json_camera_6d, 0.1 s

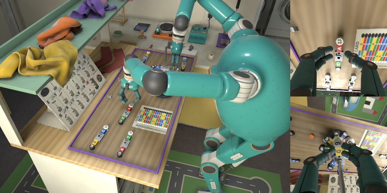R 146 -159 1314, -10 79 61, -4 61 -79, 12, tips 0 -15 145, 12 14 146, -12 14 146. L -81 26 1280, -8 79 61, 92 29 -25, 29, tips 0 24 146, 12 -22 147, -12 -23 147. Base. Camera 930, 0 -75 -66
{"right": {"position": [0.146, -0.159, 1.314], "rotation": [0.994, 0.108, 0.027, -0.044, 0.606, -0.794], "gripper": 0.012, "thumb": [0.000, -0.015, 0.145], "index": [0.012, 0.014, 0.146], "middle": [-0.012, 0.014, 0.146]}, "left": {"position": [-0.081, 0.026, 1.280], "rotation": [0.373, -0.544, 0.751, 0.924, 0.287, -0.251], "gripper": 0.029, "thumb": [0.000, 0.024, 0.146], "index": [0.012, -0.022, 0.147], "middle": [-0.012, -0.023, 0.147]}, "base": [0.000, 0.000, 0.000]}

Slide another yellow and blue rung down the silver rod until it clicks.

{"right": {"position": [0.146, -0.156, 1.317], "rotation": [0.994, 0.106, 0.025, -0.045, 0.606, -0.794], "gripper": 0.000, "thumb": [0.000, -0.016, 0.145], "index": [0.012, 0.015, 0.146], "middle": [-0.012, 0.015, 0.146]}, "left": {"position": [-0.081, 0.026, 1.280], "rotation": [0.373, -0.544, 0.751, 0.924, 0.287, -0.251], "gripper": 0.029, "thumb": [0.000, 0.024, 0.146], "index": [0.012, -0.023, 0.147], "middle": [-0.012, -0.022, 0.146]}, "base": [0.000, 0.000, 0.000]}
